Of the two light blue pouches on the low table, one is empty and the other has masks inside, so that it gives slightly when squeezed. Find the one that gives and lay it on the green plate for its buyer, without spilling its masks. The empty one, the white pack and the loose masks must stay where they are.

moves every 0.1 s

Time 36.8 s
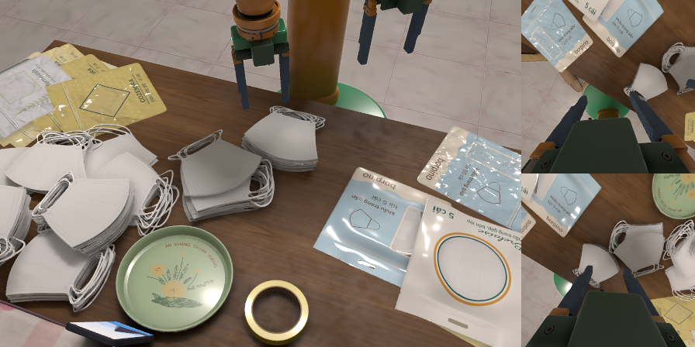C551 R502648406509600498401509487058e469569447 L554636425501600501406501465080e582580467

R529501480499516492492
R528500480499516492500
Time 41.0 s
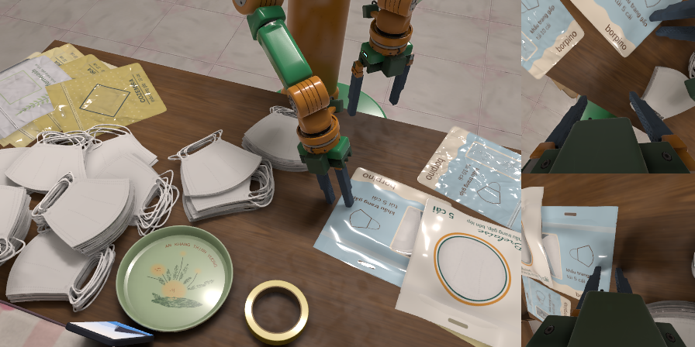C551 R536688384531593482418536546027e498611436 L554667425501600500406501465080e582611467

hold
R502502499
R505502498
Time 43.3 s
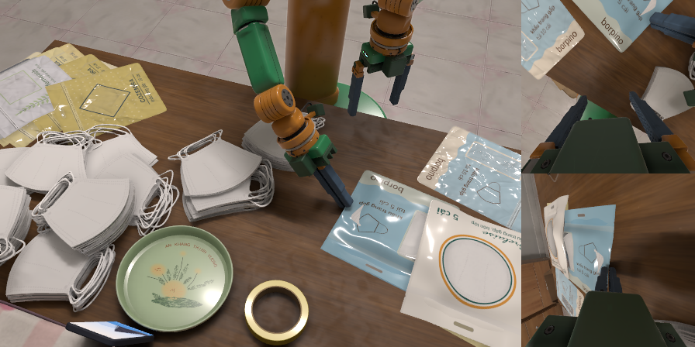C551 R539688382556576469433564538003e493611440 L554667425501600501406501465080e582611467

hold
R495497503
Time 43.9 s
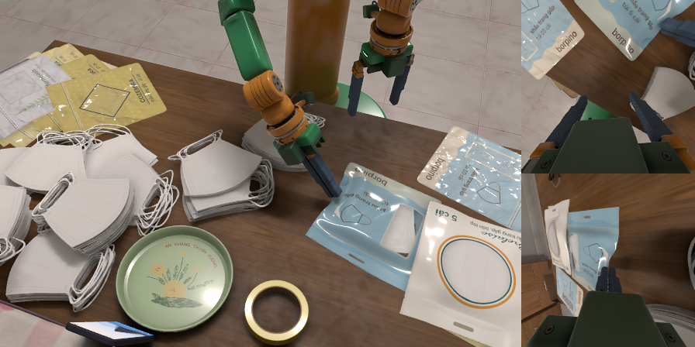C551 R532683385554578469432562539002e487610445 L554667425501600501406501465080e582611467

R482486509502502503500
R482485509501501502500
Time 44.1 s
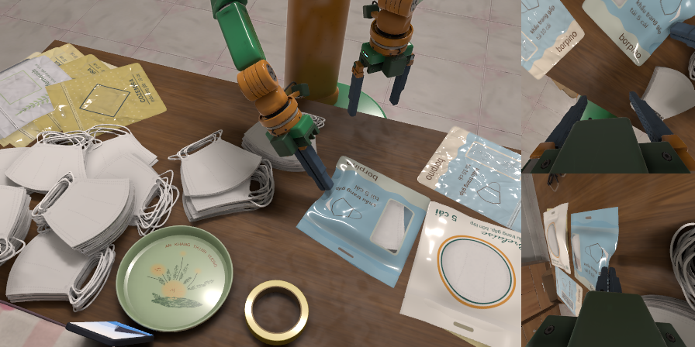C551 R528680387552580469432560541002e484609448 L554667425501600501406501465080e582611467

R483487508501501502500
R490492505501501502500
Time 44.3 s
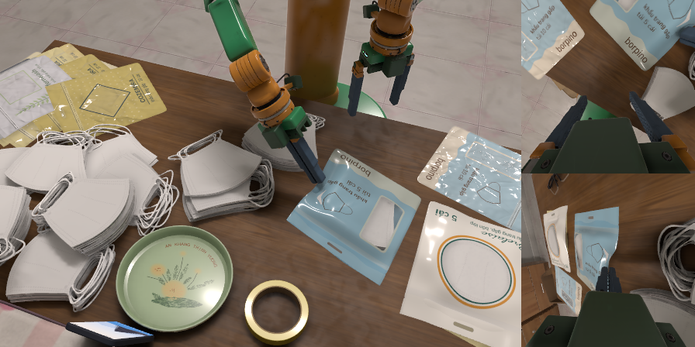C551 R525677388551581469431559542002e480607450 L554667425501600501406501465080e582611467

hold
hold
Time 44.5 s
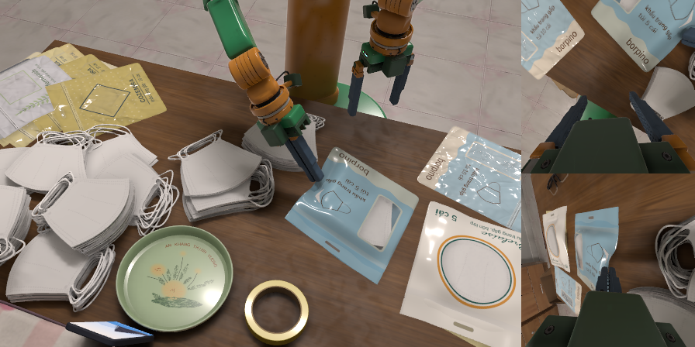C551 R524677388550581470431559542002e480607451 L554667425501600501406501465080e582611467

hold
R500478497500502500500
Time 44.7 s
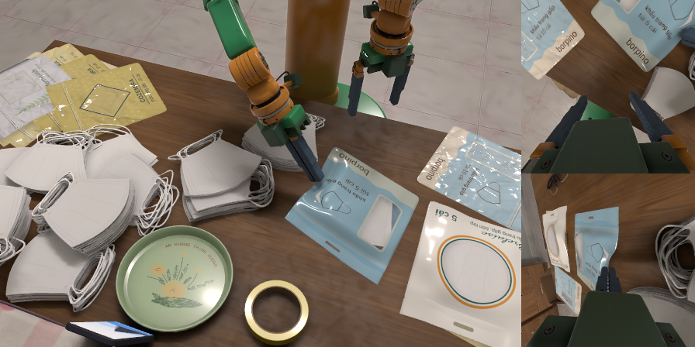C551 R524676388550581469431559543002e480607451 L554667425501600501406501465080e582611467

R500457493500504500500
R501450492500504500500
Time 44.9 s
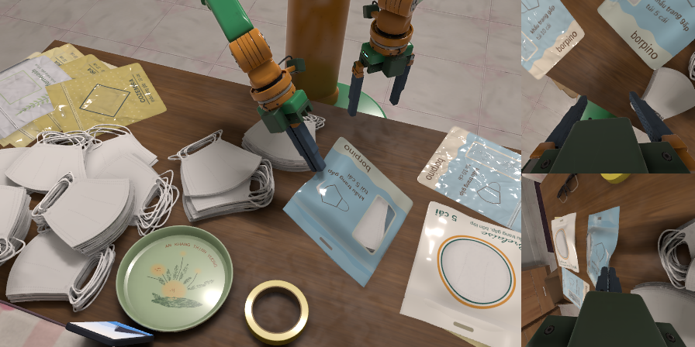C551 R524665386549581468432558545002e478606452 L554667425501600501406501465080e582611467

R502450492500505499500
R500453491500506499500
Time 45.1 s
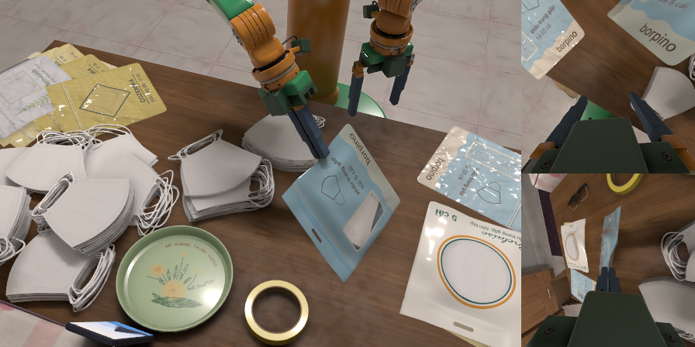C551 R524654384547581466434558548002e476605452 L554667425501600501406501465080e582611467

R497457490499506500500
R490465487499509500500
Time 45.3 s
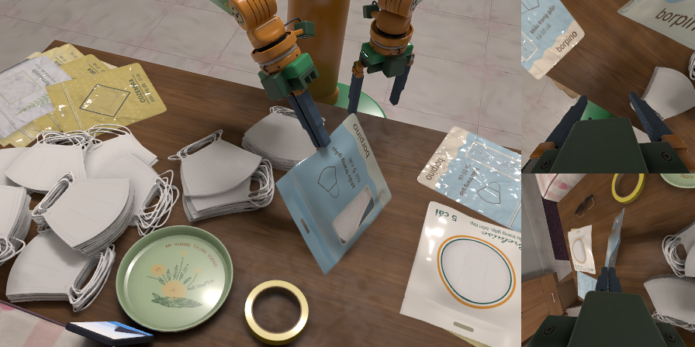C551 R523645382545581463437558551002e475604450 L554667425501600501406501465080e582611467

R482476486499512499500
R475487484499515499500
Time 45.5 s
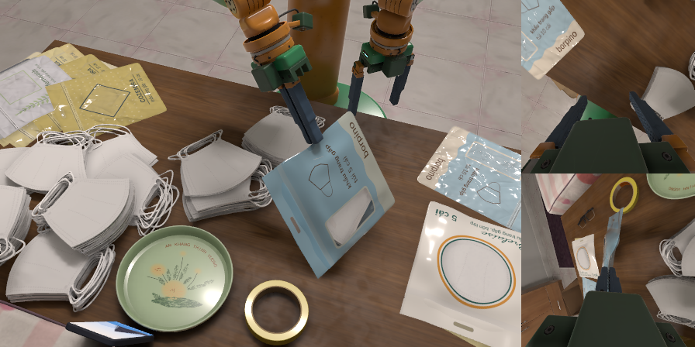C551 R518641378543580459443559557002e474604449 L554667425501600501406501465080e582611467

R470495482499517500500
R467499481499518501500
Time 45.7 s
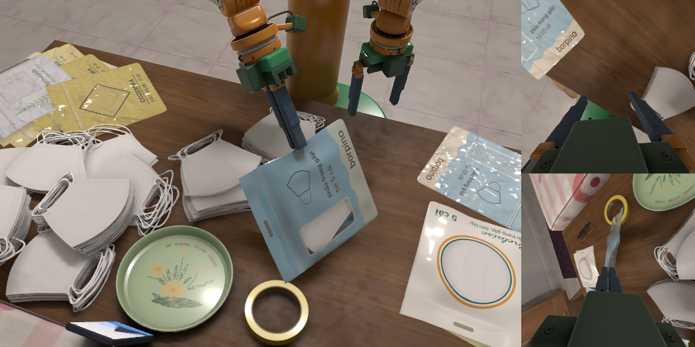C551 R512641374537580453451560563002e474604449 L554667425501600501406501465080e582611467

R467500481499518501500
R466499482499519500500
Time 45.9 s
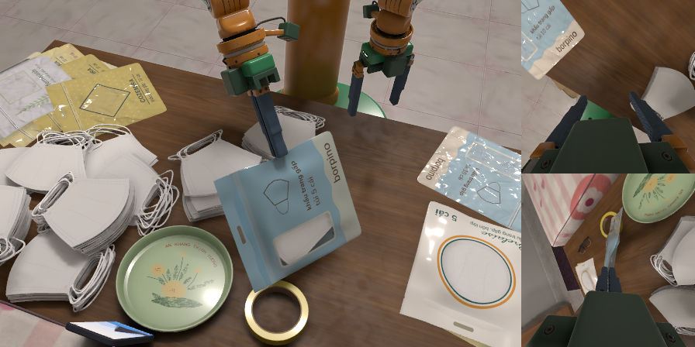C551 R504641370530580449460560569002e474604449 L554667425501600501406501465080e582611467

R466499482499519500500
R466499482499518501500
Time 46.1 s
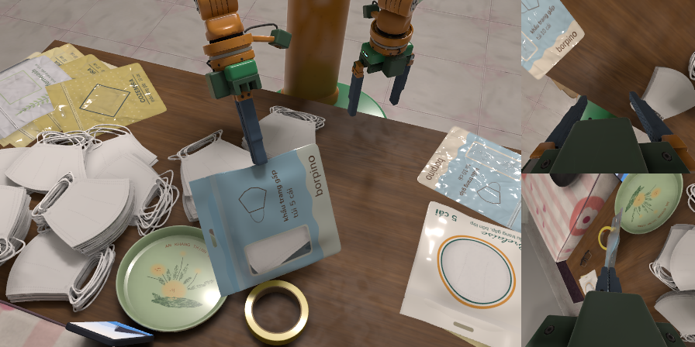C551 R497641366523580445470560574002e474604449 L554667425501600501406501465080e582611467

R466499482499518501500
R465499482499519500500
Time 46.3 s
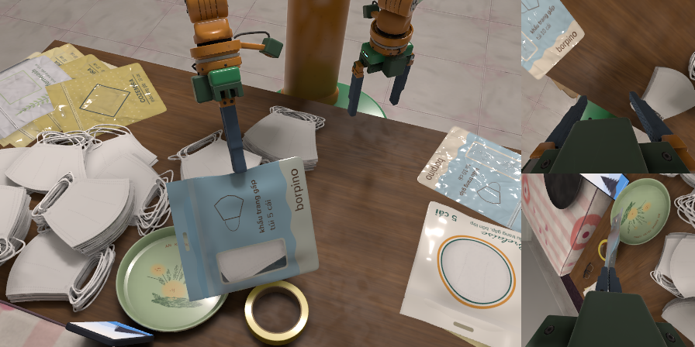C551 R489640362516580442480560577002e475605447 L554667425501600501406501465080e582611467

R465498482499519500500
R465498483499519501500
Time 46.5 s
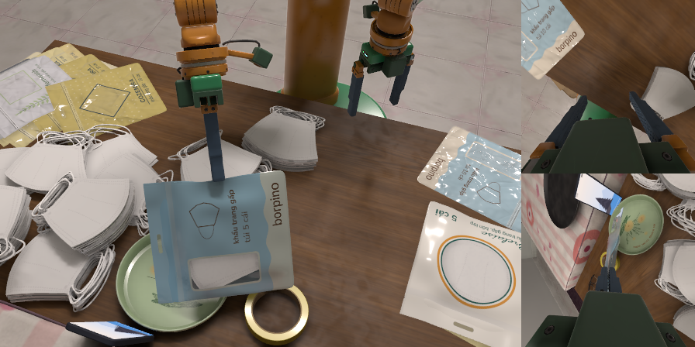C551 R482640358508580440491560579002e476605444 L554667425501600501406501465080e582611467

R466499484499519501500
R469502485498518501500
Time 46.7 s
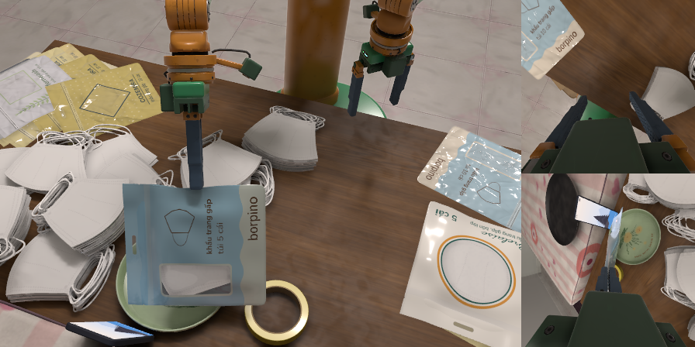C551 R474640355500579439502561579002e477605441 L554667425501600500406501465080e582611467

R473506486499518501500
R481514490499518501500
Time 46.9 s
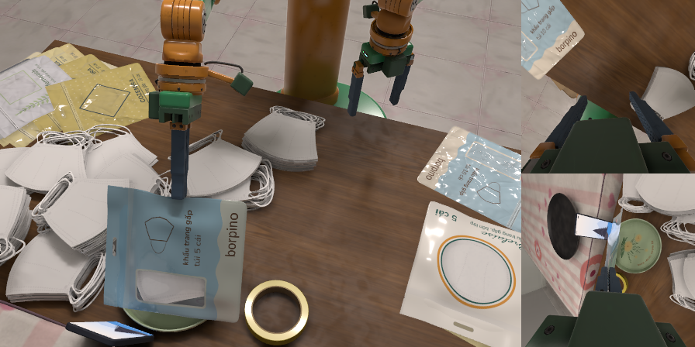C551 R469642352491579440512561578002e478605438 L554667425501600500406501465080e582611467

R490522495500518500500
R499528502501515500500
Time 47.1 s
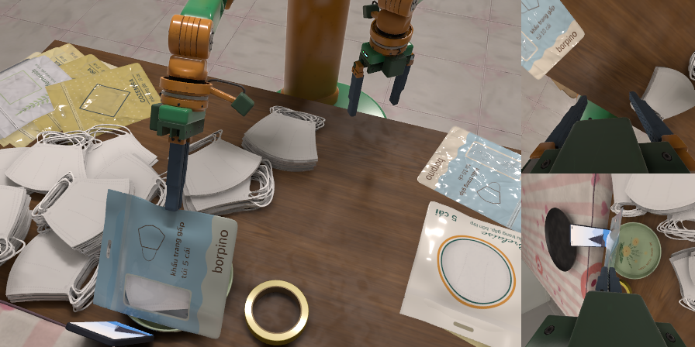C551 R467648351484580442522561576002e482607437 L554667425501600501406501465080e582611467

R504532508503512500500
R507534513504509499500
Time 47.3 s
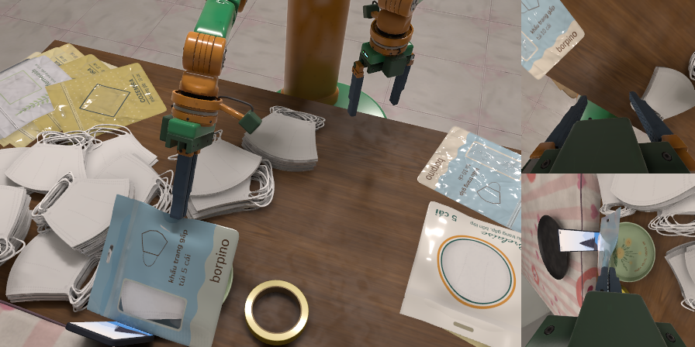C551 R469656353480581445528559576002e486609437 L554667425501600501406501465080e582611467

R509535515505507498500
R509536515506505497500e508502501
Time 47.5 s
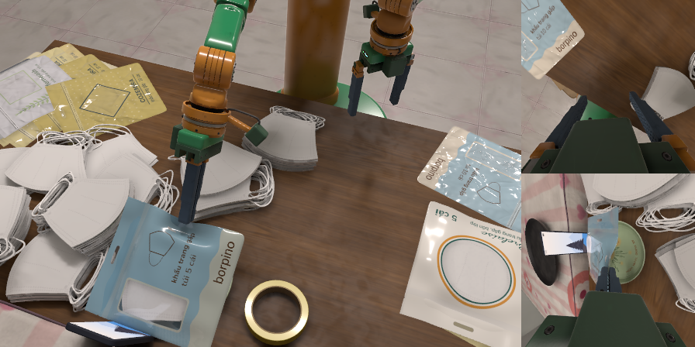C551 R471664357479584449533555577002e490610437 L554667425501600500406501465080e582611467

R507534513505503498500
R505530510504502498500
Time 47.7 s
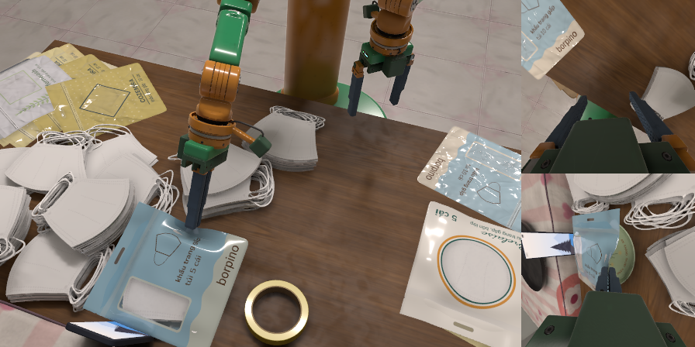C551 R472671359479585453535552578002e491610437 L554667425501600501406501465080e582611467

R505527507
R503524505501501499500
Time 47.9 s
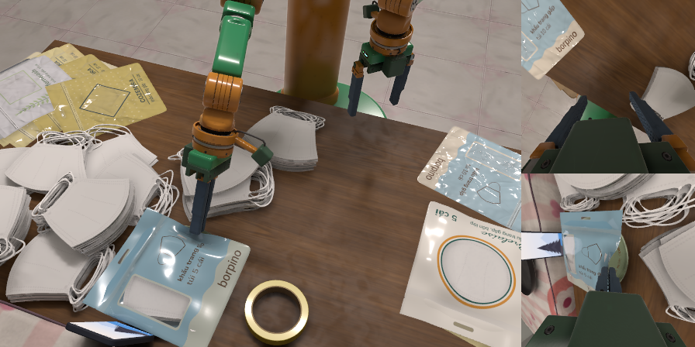C551 R473677360479586454536550578002e492610436 L554667425501600501406501465080e582611467

R502520504
R501511503
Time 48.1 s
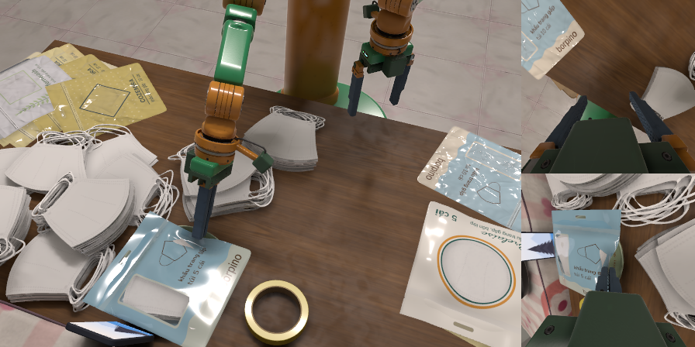C551 R473681361479586454537550578002e493610435 L554667425501600500406501465080e582611467

hold
hold
hold
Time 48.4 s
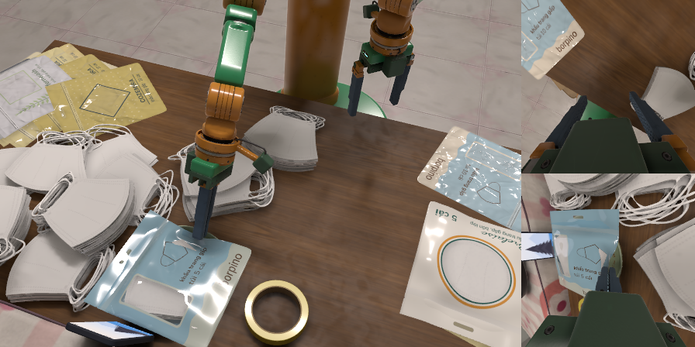C551 R473681361479587454537550578002e493610435 L554667425501600501406501465080e582611467

hold
R500498500500500500520
R500496499
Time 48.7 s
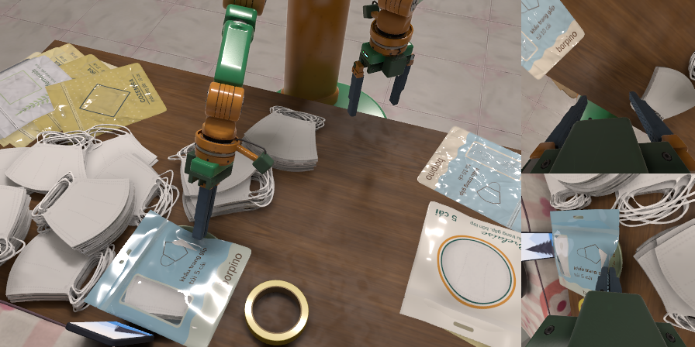C551 R473681361479587454537550578008e493610435 L554667425501600501406501465080e582611467

R500496499
R501497500500500500508
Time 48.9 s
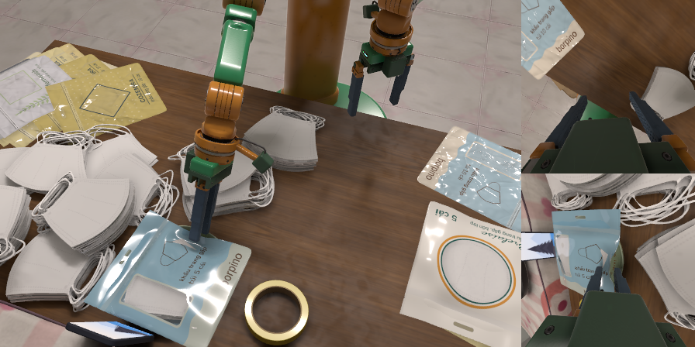C551 R473680361479587455537550578022e493610435 L554667425501600501406501465080e582611467

R503490504
R504482508501500500513
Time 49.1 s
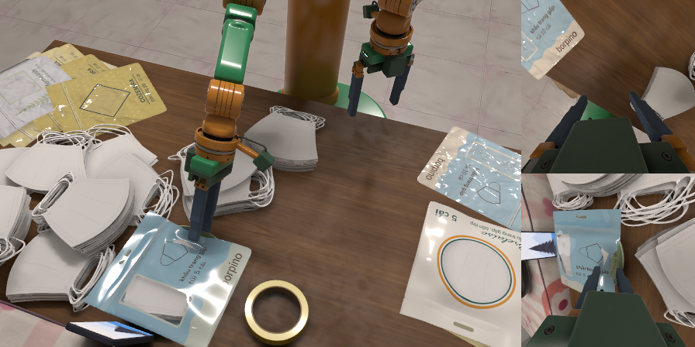C551 R473679361479587455537550579030e493610437 L554667425501600501406501465080e582611467

R505473508503500499500
R505466507505500498512
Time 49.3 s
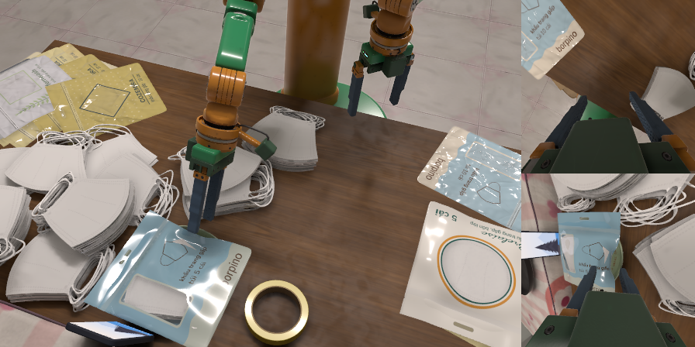C551 R474673363480588456537548579043e493611439 L554667425501600501406501465080e582611467

R504461505506500497500e491498498
R502462504506500497500
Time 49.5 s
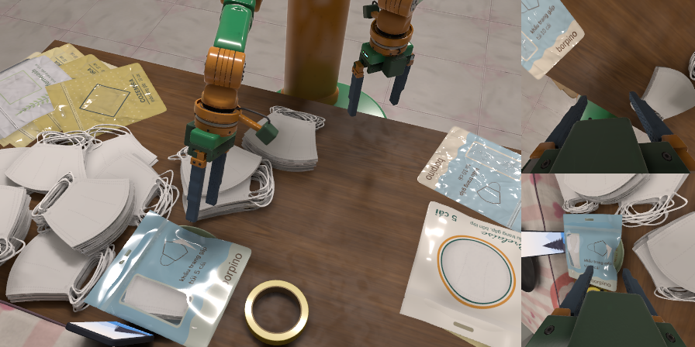C551 R475665364482590460538544581055e491611439 L554667425501600501406501465080e582611467

R502476503
R501491502
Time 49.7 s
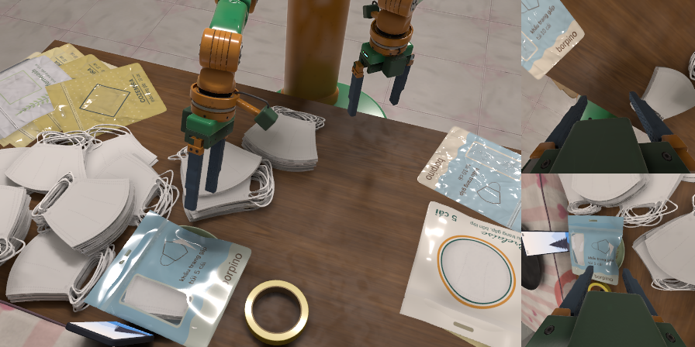C551 R476659365483591463539541583055e490610437 L554667425501600501406501465080e582611467

hold
hold
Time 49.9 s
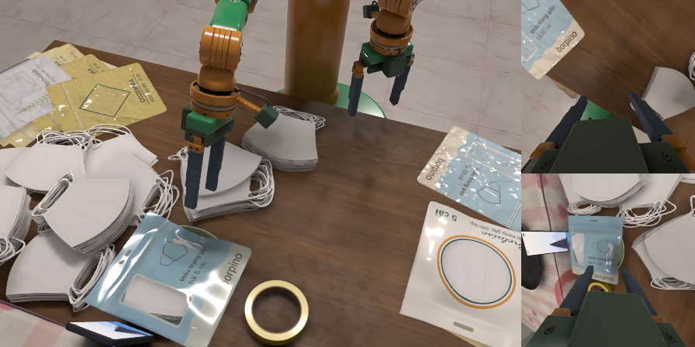C551 R475659365483591463539541583055e490610437 L554667425501600501406501465080e582611467

hold
hold
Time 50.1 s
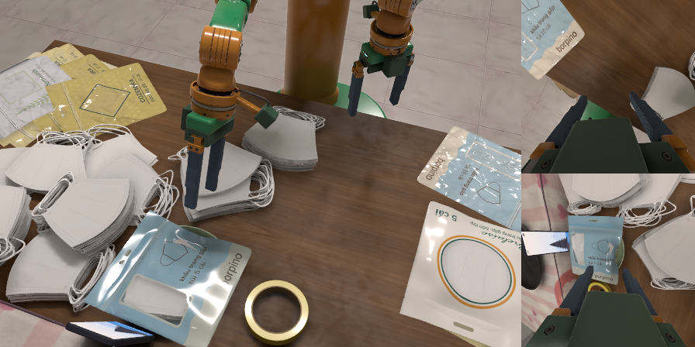C551 R475659365483591463539541583055e490610437 L554667425501600501406501465080e582611467

hold
hold
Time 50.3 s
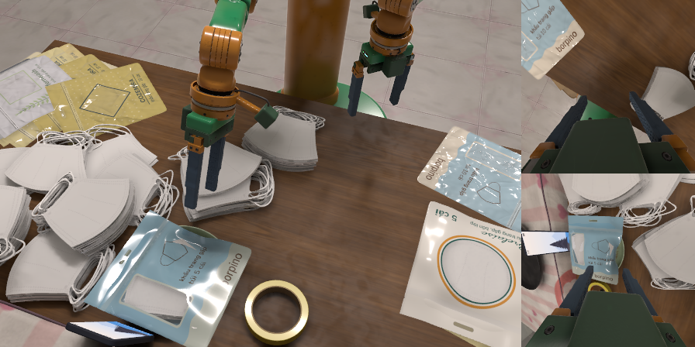C551 R475659365483591463539541583055e490610437 L554667425501600501406501465080e582611467

hold
hold
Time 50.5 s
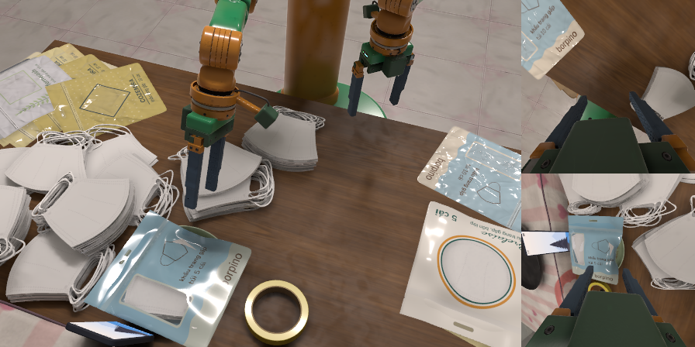C551 R475659365483591463539541583055e490610437 L554667425501600501406501465080e582611467

done
